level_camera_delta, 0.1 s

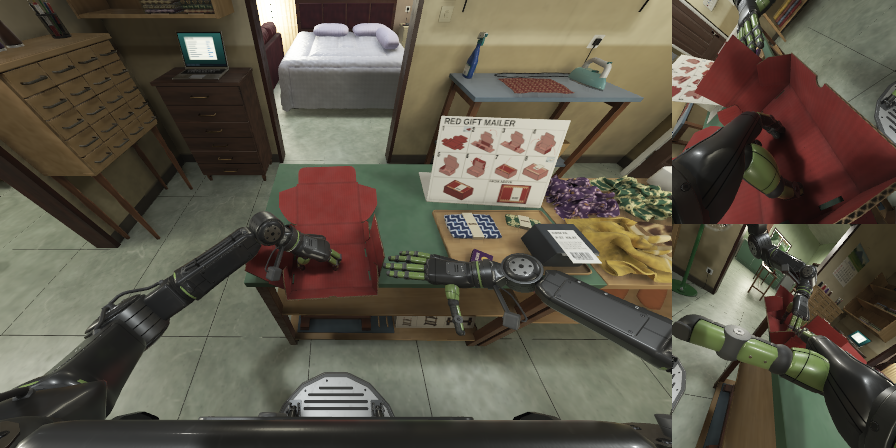R 212 554 261, -35 93 11, -89 -37 26, 96, tips 122 2 32, 25 142 99, 9 156 99, -17 145 97, -39 123 85. L -52 584 343, 0 99 12, -100 1 -6, 81, tips 14 1 124, 22 -96 125, 6 -94 125, -10 -41 65, -21 -39 58. Base. Head 0 49. Camera 1400, 0 75 66, 100 0 0

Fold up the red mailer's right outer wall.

R485482503500495500500t500498500i502504495m504504494r500500500l500500500 L497510497499501501498t501499500i502503501m500501500r500500500l500500500 B500500500
